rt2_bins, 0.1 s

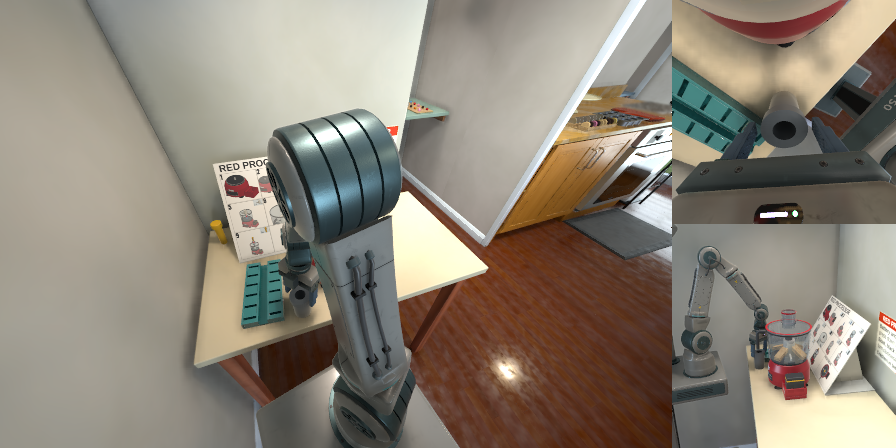R 365 30 91, -6 11 -99, -86 -51 0, 79. Base. Camera -2 110 684, 66 -36 -66, -48 -88 0

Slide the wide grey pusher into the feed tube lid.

0 128 128 128 128 128 128 126 128 128 128
